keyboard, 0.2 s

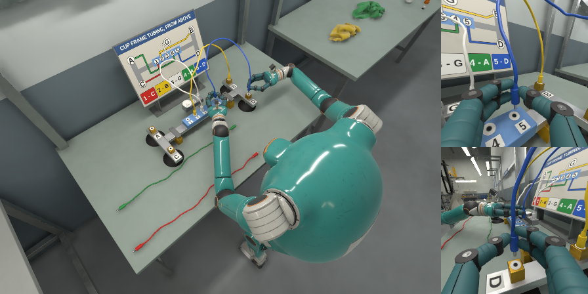R 162 899 926, -90 4 -44, -44 0 90, 6, tips 0 -14 144, 12 8 146, -12 11 146. L -19 902 866, -12 4 99, 99 -3 12, 6, tips 0 13 144, 12 -9 146, -12 -11 147. Base. Camera 1040, 1 85 53, 100 -1 0

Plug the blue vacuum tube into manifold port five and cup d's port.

R> r1 x6 L> a1 r1 x6
